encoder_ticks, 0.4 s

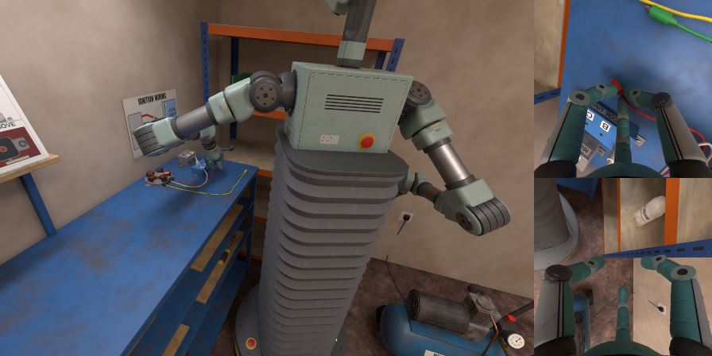R joints -51 22 20 131 -148 59 -157, 200 -316 838, 55 25 -80, 64 -74 21, 59, tips 0 -38 146, 32 19 147, -32 19 147. L joints 1 64 -21 113 76 -69 80, 410 379 885, 37 -20 -91, -81 -54 -21, 9, tips 0 10 147, 15 -9 146, -9 -5 146. Torso joints 491. Base. Camera -654 284 1427, 87 -12 -48, -9 -99 9
1464,2300,2273,3538,366,2714,257,59,0,-38,146,32,19,147,-32,19,147,2055,2776,1813,3335,2917,1264,2962,9,0,10,147,15,-9,146,-9,-5,146,491,0,0,2048

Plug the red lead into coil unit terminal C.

1464,2301,2273,3538,366,2714,257,60,0,-38,147,32,19,147,-33,19,147,2146,2788,1765,3336,2991,1154,2962,6,0,10,147,11,-7,146,-9,-5,146,491,0,0,2048
